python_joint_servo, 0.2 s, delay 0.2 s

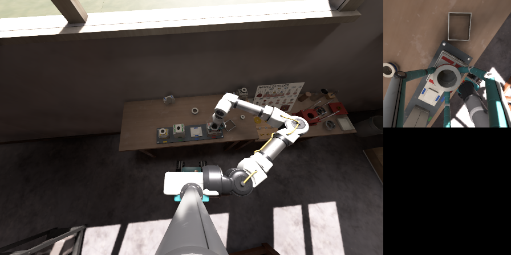R joints 97 55 -104 116 -91 80 55, 417 -180 119, 0 0 -100, -99 -11 -1, 65, tips 0 -39 199, 34 19 200, -33 19 200. Torso joints 403. Base. Camera 44 -8 1062, 36 1 -93, 1 -100 0
arm.servo_j([1.688, 0.957, -1.808, 2.020, -1.591, 1.405, 0.952])
arm.gripper.move(0.065)
arm.move_thumb(0.000, -0.039, 0.199)
arm.move_index(0.034, 0.019, 0.200)
arm.move_middle(-0.033, 0.019, 0.200)
torso.move(0.403)
base.move(0.000, 0.000, 0.000)

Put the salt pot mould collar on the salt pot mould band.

arm.servo_j([1.684, 0.959, -1.810, 2.020, -1.594, 1.399, 0.949])
arm.gripper.move(0.113)
arm.move_thumb(0.000, -0.060, 0.200)
arm.move_index(0.057, 0.032, 0.200)
arm.move_middle(-0.053, 0.031, 0.200)
